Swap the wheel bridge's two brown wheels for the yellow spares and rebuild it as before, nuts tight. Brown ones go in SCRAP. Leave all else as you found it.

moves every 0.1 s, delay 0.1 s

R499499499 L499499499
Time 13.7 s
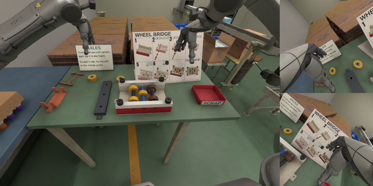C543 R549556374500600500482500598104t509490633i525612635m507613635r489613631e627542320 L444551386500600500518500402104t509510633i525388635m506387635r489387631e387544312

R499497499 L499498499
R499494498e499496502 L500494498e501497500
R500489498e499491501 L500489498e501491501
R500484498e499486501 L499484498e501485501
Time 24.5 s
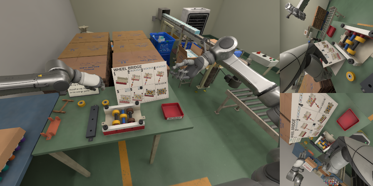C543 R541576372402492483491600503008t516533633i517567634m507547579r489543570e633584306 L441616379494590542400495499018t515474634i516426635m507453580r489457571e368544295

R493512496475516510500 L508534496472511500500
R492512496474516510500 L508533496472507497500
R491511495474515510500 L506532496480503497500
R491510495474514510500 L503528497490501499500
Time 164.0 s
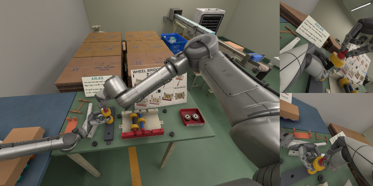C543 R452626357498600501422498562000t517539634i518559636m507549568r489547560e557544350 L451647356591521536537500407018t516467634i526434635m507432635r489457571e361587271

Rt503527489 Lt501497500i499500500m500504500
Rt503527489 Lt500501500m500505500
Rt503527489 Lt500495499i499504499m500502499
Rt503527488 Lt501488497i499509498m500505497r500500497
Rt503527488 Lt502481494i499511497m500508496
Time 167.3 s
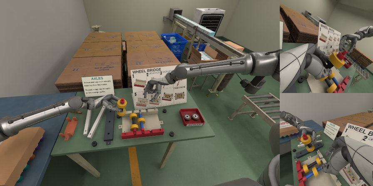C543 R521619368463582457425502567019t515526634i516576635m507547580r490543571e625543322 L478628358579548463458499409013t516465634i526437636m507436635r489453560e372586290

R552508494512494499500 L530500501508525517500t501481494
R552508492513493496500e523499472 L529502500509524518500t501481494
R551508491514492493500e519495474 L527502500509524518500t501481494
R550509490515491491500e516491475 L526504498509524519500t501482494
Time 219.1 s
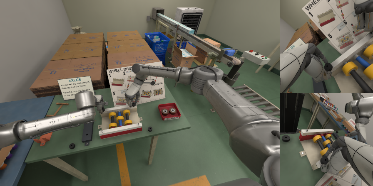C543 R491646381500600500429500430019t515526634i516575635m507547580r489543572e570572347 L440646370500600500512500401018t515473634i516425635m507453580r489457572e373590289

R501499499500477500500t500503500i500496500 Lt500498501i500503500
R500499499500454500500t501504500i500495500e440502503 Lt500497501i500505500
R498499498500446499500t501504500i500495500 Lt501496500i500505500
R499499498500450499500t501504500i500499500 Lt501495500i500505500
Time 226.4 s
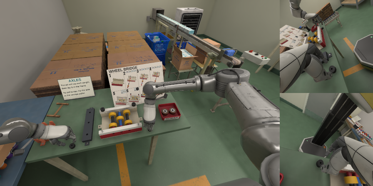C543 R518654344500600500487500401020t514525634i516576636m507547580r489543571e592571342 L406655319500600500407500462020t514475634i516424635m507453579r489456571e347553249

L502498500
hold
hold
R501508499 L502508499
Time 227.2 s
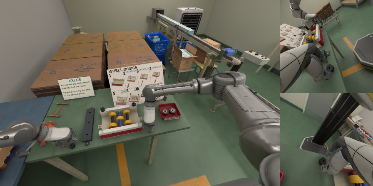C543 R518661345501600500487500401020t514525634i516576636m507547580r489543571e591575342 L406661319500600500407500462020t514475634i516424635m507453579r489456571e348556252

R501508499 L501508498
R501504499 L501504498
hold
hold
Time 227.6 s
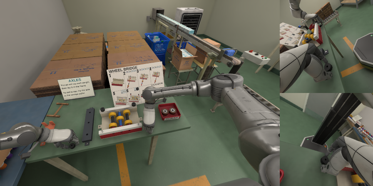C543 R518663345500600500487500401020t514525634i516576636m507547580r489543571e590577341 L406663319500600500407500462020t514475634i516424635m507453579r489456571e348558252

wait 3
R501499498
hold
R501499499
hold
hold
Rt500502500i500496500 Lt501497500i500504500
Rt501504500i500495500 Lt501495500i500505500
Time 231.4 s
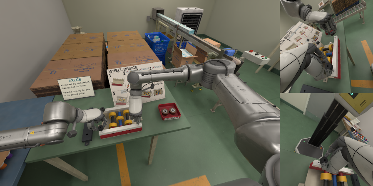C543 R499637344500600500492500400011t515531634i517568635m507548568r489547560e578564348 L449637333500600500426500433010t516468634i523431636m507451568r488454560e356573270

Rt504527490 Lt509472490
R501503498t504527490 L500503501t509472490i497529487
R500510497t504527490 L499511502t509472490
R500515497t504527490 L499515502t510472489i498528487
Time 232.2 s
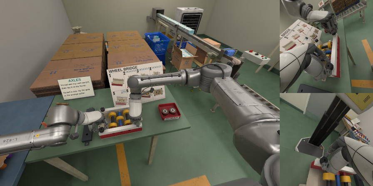C543 R499644343500600500492500400011t515530634i517567635m507548568r489547560e577568347 L448644334500600500426500433009t516467634i530433635m507451568r488454560e357578269

R500502498501528500500t504528490i503475490e524502494 L502504498500529500500t513472489i494529486
R501502499500541501500 L500500499500541501500t513471489i500527489
R501502499499544501500e537498489 L499500501499542501500t513471489i504524491
R501502499500543501500 L498500502499541500500t513471489
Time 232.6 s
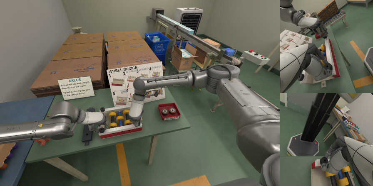C543 R499645344500600500450500413012t515529634i517566635m507548568r489547560e589568344 L448646334499600501404500471010t516468634i516431635m507451568r488454560e359560282

R501502499500533501500 L499499501500532500500t513472489
R501502498499516501500 L500499501500516500500t513474490
Rt504530490 L500499501499505500500t513474490i505527490
Rt504529490 Lt513474490
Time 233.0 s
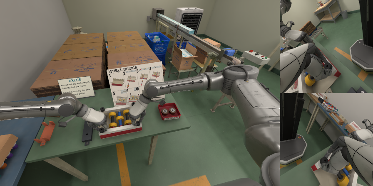C543 R499645344500600500422500438012t515529634i517566635m507548568r489547560e596567341 L448646334501600501400500508010t516466633i516430636m507451568r488454560e363557288

Lt512474490
R501502498 Lt512474490i503528489
Rt502515496i502488496 L500500500t507487496i501515496
R501503498t500499500i500499500 L500500501t500499500i502500500
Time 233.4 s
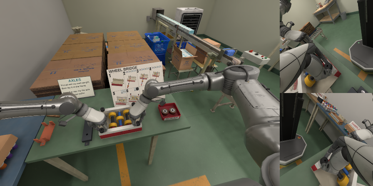C543 R499645344500600500422500438012t515529634i517566635m507548568r489547560e596567341 L448646333501600500400501508010t516467633i516430635m507451568r488454560e363557288

Ri500501500 Lt500501500i502499500
hold
R501502499500491500500t500501500i500501500 L500501500500491501500t500501500i500500499
R501501499500475500500t500499500i500501500 L500500500500475501500i500499500
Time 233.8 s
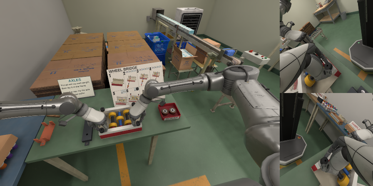C543 R499646344500600500423500436015t515527634i517568635m507548568r489547560e595567341 L448646334500600500400500506013t516468633i518427636m507451568r488454560e363557288

R500499499500464500500t499496500i500503500 L500499499500464500500t499504500i500497500e485520473
R500499498500459499500i500503500 L501499497501459499500
R499499498501457499500t500498500i500503500e458500512 L500499497501457500500i500499500
R500498501500463500500t500501500m500499504r500498503 L500498496502463500500t500502500i499500500m500501505r500501504
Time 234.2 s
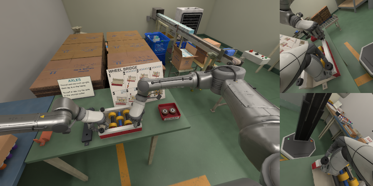C543 R499646343500600500466500406020t514524634i516572635m507548568r489547560e581569346 L448646333499600499411499454018t515472634i518424636m507451568r488454560e357570274

R504498507500480499500t500502500i500502500m500498507r500497507 L497498494502479499500m500502508r501503507
R501499512500494499500m500498508r500497507 L499499489m500502508r501503507
R489499513i500501500m500500503r500499506 L505499480i499501500m500500506r500501506e497503491
R482499514m500501504 L507500475i500504499
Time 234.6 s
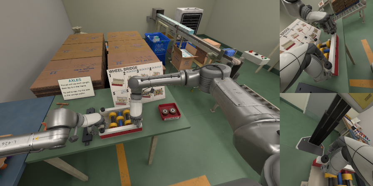C543 R498646347500600499492499400021t515526634i516580636m507546575r489543567e573569348 L447646331500600500426500432020t515473633i516420636m507454576r489457567e355577267

R488500516i501492499 L498500479t500500501i500506499
R501499515501500500500i501493499 L488500488m500500501
R515499512i500498500m499500502r500500501 L482499499i500501500m500500501
R525499507i499501500e514496499 L480499509m500500502r500500501
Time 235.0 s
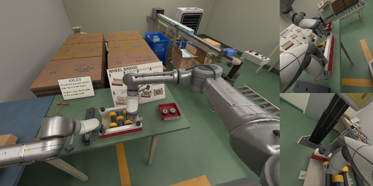C543 R496645353500600500492500400018t515526634i517573635m507547578r489544570e572569348 L445646323501600500426501433018t515473634i517426635m507453578r489457570e353574261

R530500497r500500501e523494497 L483499521
R526501488i500506501m500500501 L491500525i498495501
R514501483 L503500520i498492502
R500500483 L513499511i499496501
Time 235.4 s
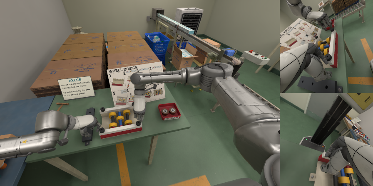C543 R506646352500600500492500400019t515526634i516575635m507547580r489544571e580567347 L439646332501600500426500433018t515473634i516426635m507453580r489457571e353570265

R486499485i499500500 L520499499i500500499
R477499491i500499500 L522499488
R472499501 L519499478i501502500
R474499511i499494499 L511500474i502507500
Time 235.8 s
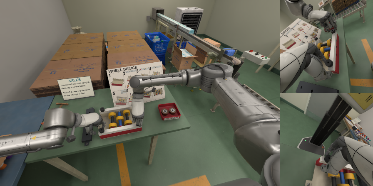C543 R499646347500600500492500400022t515526634i517581636m507547580r489544571e573569347 L447645330500600500426500432021t515473634i515419636m507453580r489457571e355576267

R487499516i500491499 L498500479i501508500
R501499515i500493499e494498501 L489500489
R516499512i500499500e506496500 L483499499i500500499
R526499507e517497498 L480499509i500499500
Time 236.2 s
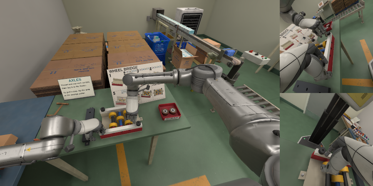C543 R496646353500600500492500400018t515526634i516573635m507547580r489544571e571569348 L445646324500600500426501433017t515473634i517427636m507453580r489457571e353574261

R530500497e524499496 L483499520i499497500
R526501488i500505501e522499496 L491500525i498494501
R514501484i500506501 L502500520i498492501
R500500484i500502500 L513499510
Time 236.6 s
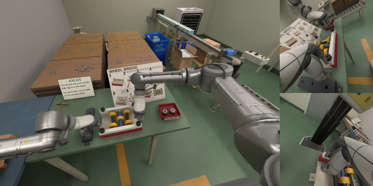C543 R506646352500600500492500400019t515526634i517574635m507547580r489544571e580568347 L439646332500600500426501433017t515473634i516426635m507453580r489457571e353571265

R486500485 L520499499i500499500
R477499490 L522499489i500501500
R472499500i499500500 L519499478i501502500
R474499511 L511500473i502506500
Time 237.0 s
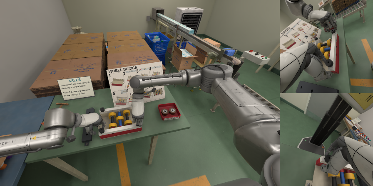C543 R499646347500600500492500400022t515526634i517581636m507547580r489544571e573569347 L447646331500600500426500433021t515473634i515420636m507453580r489457571e355577267

R486499516i499491499 L499500479i501508499
R501499516i499492499e493498501 L489500489i500504499e493489490
R516499513i500498500e506496500 L482499499i500501500
R526499507i500501500e517497498 L480499509i500499500
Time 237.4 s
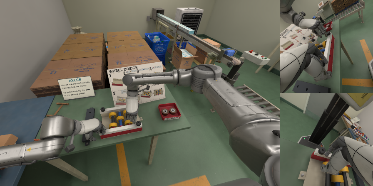C543 R496646354500600500492500400018t515526634i516574635m507547580r489544571e571569348 L445646324500600500426501433017t515473634i517427635m507453580r489457571e353574262

R530500496e522498497 L483499520
R526501487i500505501 L491500525i498494501
R513501484i500506501 L502500521i498492502
R499500484i500502500 L512499511i499494501
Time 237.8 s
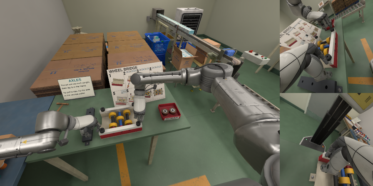C543 R506646352500600500492500400019t515526634i516575635m507547580r489544571e580568347 L439646332501600500426501433017t515473634i516426635m507453580r489457571e353570265

R486499485i499500500 L520499499i500499500
R481499487i500499500 L522499494i500501500
R485498488 L518499497
R493499491 L512499501i501504499
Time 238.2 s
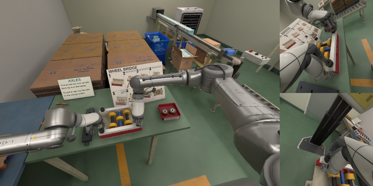C543 R500646346500600500492500400020t515526634i517578636m507547580r489544571e576569347 L447646332500600500426500433019t515473634i516422636m507453580r489457571e356575269

R499500495i499498500
R501500498
hold
hold
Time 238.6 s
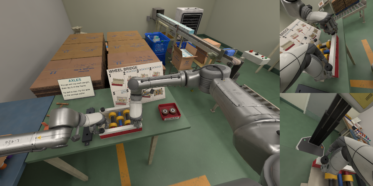C543 R499646344500600500492500400019t515526634i516575636m507547580r489544571e577569347 L449646333500600500426500433018t515473634i517426635m507453580r489457571e357576270

hold
R501499499 L501500499
hold
L501500499
hold
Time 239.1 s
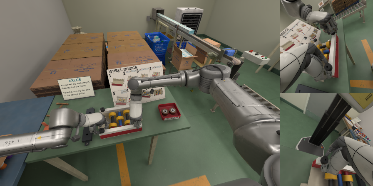C543 R499646344500600500492500400019t515526634i516575636m507547580r489544571e577569347 L449646333500600500426500433018t515473634i517426635m507453580r489457571e357576270

hold
R491499509 L501499484
R482500519e474502504 L501499471
R485499520e478500503 L496500474
R497499517e488499502 L489500484
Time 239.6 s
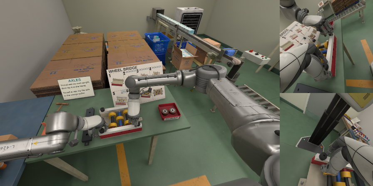C543 R494646349500600500492500400019t515526634i516576636m507547580r489544571e570570348 L449646326500600501426501433018t515473634i516425635m507453580r489457571e354577264

R512499514 L484499496
R523500509 L480499507
R529500500 L482499518
R529501489i500503500 L488500525i498495501
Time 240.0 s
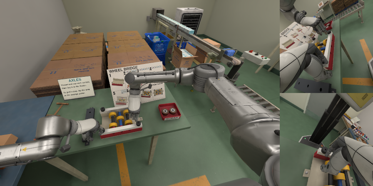C543 R500646355500600500492500400016t515526634i516570635m507547580r489544571e576569348 L441646326501600500426501433016t515473634i518430634m507453580r489457571e352571261

R518501484i500506501 L499500522
R505500483 L510499514i499494501
R490499485i500501500e492499502 L518499503i500499500
R479499488 L523499492i500501500
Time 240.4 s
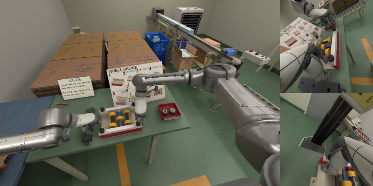C543 R505646349500600500492500400019t515526634i516576636m507547580r489544571e579568346 L441646333500600500426500433018t515473634i516424636m507453580r489457571e354572267

R473499498 L521499481
R472499508i498496499 L515500473
R483499514i499491499 L501500476i502507499
R497499516i500492499 L491500485i501506499
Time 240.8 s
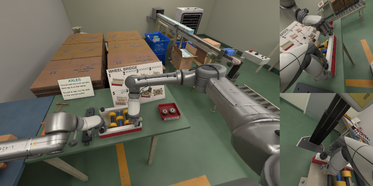C543 R495646349500600500492500400020t515526634i516578635m507547580r489544571e570570348 L449646326500600500426500433019t515473634i516423636m507453580r489457571e354577264

R512499514i500498500 L484499496i500501500
R523499510 L480499506
R529499500i500501500e522497497 L482499517
R529501489e525496496 L487500525i498495501
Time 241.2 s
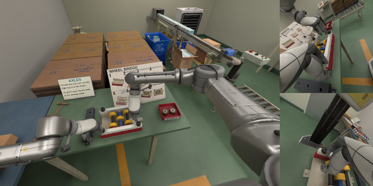C543 R500646355500600500492500400017t515526634i516571635m507547580r489544571e576569348 L441646326500600500426501433015t515473634i518430635m507453580r489457571e352572261

R518502484i500505501e516499497 L499500522i498493501
R504500484e505500499 L510499514
R489499485i500501500 L518499502i500499500
R479499488 L523499492i500501500e507513511
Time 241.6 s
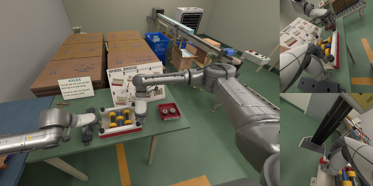C543 R505646349500600500492500400019t515526634i517575635m507547580r489544571e579568346 L441646333500600500426500433018t515473634i516424636m507453580r489457571e354573266

R474499497 L521499481
R469498508 L514500473
R475498515i495497499 L500500476i502506499
R489499518i496488499 L488501486i501502499
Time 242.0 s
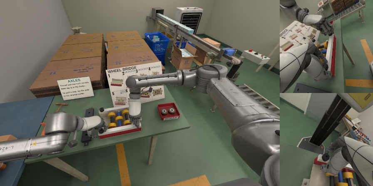C543 R494646349500600499493499400023t515526634i517584636m507547580r489544571e568570348 L448646326500600501426500433018t515473634i516424636m507453580r489457571e353577265

R508500516i499490499 L482500498
R523500510i500497500 L480499507i499499500
R531499500e521495498 L483498517
R530500489i500504500 L488499524i498495501
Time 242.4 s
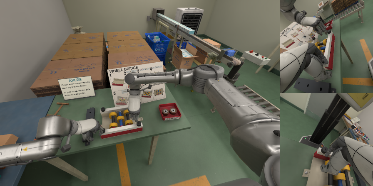C543 R500646355500600500492500400017t515526634i516570635m507547580r489544571e576569347 L441646326500600500426501433015t515473634i517430634m507453580r489457571e352571261

R517501484i500506501 L499500522i498492502
R503500483 L510500515i499494501
R488499481 L522499505i500499500
R479499479i500499500 L529498498
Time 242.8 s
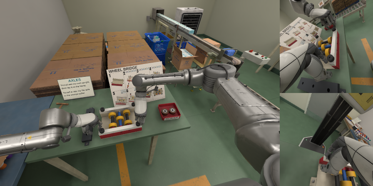C543 R505646348500600500492500400019t515526634i516576636m507547580r489544571e579569346 L441647333500600500426500433019t515473634i516424636m507453580r489457571e355573267

R484499485 L521499496i500501500
Ri498506501 Li500501500
R492498497i497510501
Ri497512502
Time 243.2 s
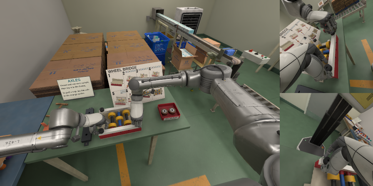C543 R500647344501600500492500400015t515526634i519567634m507547580r489544571e576569347 L448646333500600500426500433019t515474635i516425636m507453580r489457571e355577270

Ri496513502
Ri496515502 L499499499
Ri495516502 L498499499
Ri494517502 L497499498
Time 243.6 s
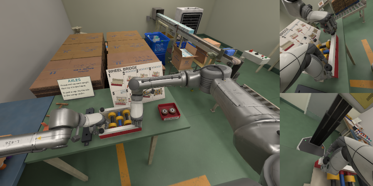C543 R500646344500600500492500400019t515526634i517576636m507547580r489544571e576569347 L448646333500600500426500433018t515473635i516425636m507453580r489457571e356577270

Ri499498500 L497500498
Ri501492499
Ri502492499 L502499500
hold
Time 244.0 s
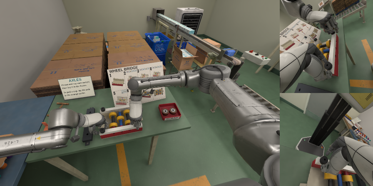C543 R499646344500600500492500400020t515526634i515578636m507547580r489544571e577570347 L448646333500600500426501433018t515473635i516425636m507453580r489457571e357576270

Rt500502500i500496500 L501499499500490501500t501496500i500505500
Rt501503500i500495500 L501500498500469501500t501494500i500506500e507533493
Rt501503500i500495500 L501499498500463500500t501494500i500507500
Rt500504500i500494500 L501498499501478499500t501495500i500502500
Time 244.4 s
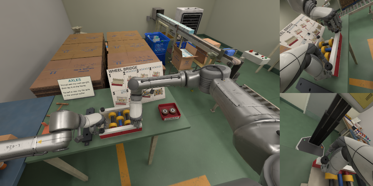C543 R499646344500600500492500400016t515528634i516573636m507547580r489544571e577570347 L448646333500600500448500415013t515469635i516427636m507453580r489457571e359587267

Ri500495500 L501499499501493500500t501494499i501509498
Rt500499500i500498499 Lt502477492i504525491m500500498r500500498
Rt501514496i502484495m500500499r500500499 Lt504462483i507539482m500500496r500500497
Rt503530489i505469487m500500497r500500497 L501499499t505457478i508543477r500500497
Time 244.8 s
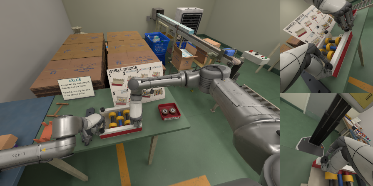C543 R499646344500600500492500400013t515529634i516571636m507547580r489544571e577570347 L448646333500600500459500409009t516467634i517430636m507453579r489456570e359589267

Rt505542481i508459478 Lt506457478i509543477m500500497r500500497
Rt505540481m500500497r500500497 Lt505458479m500500497r500500497
Rt505540481i504460478m500500497r500500497 Lt505459479m500500497r500499497
Rt505540481m500500497r500500497 Lt505459479m500500497r500499497
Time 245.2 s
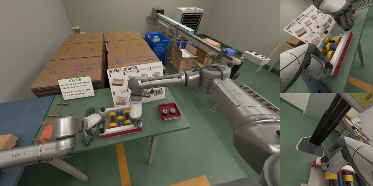C543 R500646344500600500492500400010t516532633i518569635m507547576r489544567e577570347 L448646333500600501458501409008t516466634i516430636m507453574r489456566e359589267

Rt504534485i506465483m500500497r500501497 Lt505459479m500500497r500499497
Rt504532487i506466485m500500497r500501497 Lt505459479m500500497r500499497
Rt504536484i507463482m500500497r500501497 Lt505459479m500500497
Rt505539482i508461480m500500497r500501497 Lt505459479m500499497r500499498
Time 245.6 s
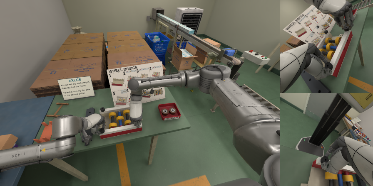C543 R500646344500600500492500400010t516532634i517569635m507547572r489545563e577570347 L448646333500600501458501409008t516466634i516430636m507453571r489455562e359589267

Rt505540481i508459478m500500497 Lt505459479r500499499
Rt505540481m500501498r500501499 Lt505459479r500499499
Rt505540481m500501498r500501499 Lt505459479
Rt505540481m500501499 Lt505459479
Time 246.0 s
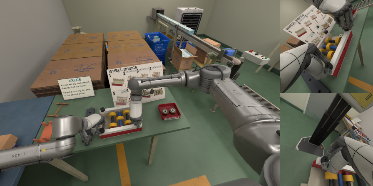C543 R500646344500600500492500400010t516532633i517569635m507548568r489546560e577570347 L448646333500600500458501409009t516466634i516430636m507452568r489454560e359589267

R501499499500509500500t505540481m500501499 L502499499500509500500t505459479
R501499499500528500500t505540481e523498495 L502499499499529500500t505459479
R501499499500543500500t505539481 L503500499499544501500t505459479i509544477
R502499500500548501500t505540481i507460479 L503500499500547500500t504460479i509545476
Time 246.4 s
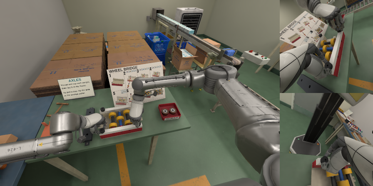C543 R500646344501600500457500410010t516532634i518568635m507549568r489546560e586569345 L448647333499600500428499431008t516465634i516429636m507452568r489453560e357577270

R502499500501546501500t505540481e540497486 L502499498499545499500t504460479
R502499500501543501500t505540481 L502499498499542500500t504460479
R502500500501540501500t505540481e519499491 L501499498499539501500t504460480e521457540
R502499499500533501500t505540481 L502499498499531501500t504461480
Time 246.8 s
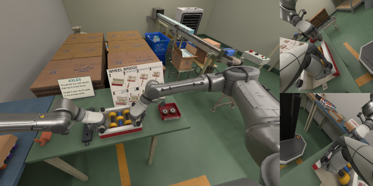C543 R499646344502600500412501453010t516532634i519568635m507549568r489546560e600566340 L448646333500600501401500487008t516464633i516428636m507452568r489453560e361553285

R502499499500524502500t505540481 L502498497499523500500t504462481e510505514
R500499499500494500500t505540481e494500503 L500499499500495500500t504462481e499502499
Rt505540481 Lt504462481
Rt506540481 L500499498t503462481
